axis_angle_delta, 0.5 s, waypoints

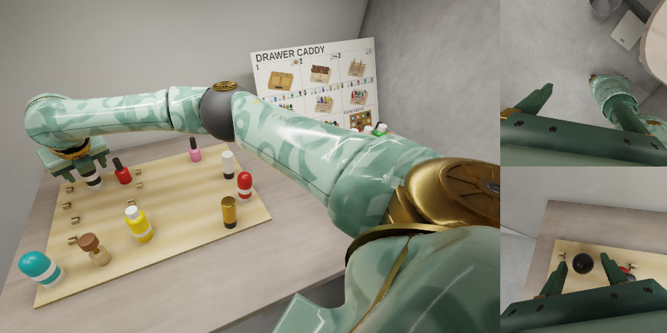R 729 -146 898, 49 -6 -87, -11 -99 1, 61. L 363 318 997, 0 1 -100, -18 -98 -1, 110. Base. Head -52 42. Camera 159 -65 1285, 46 -58 -67, -78 -62 0

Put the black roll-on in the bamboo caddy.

right position: 0.0 -0.1 0.0; gripper: 2.4
left position: 0.0 0.0 0.0
base: 0.0 0.0 0.0
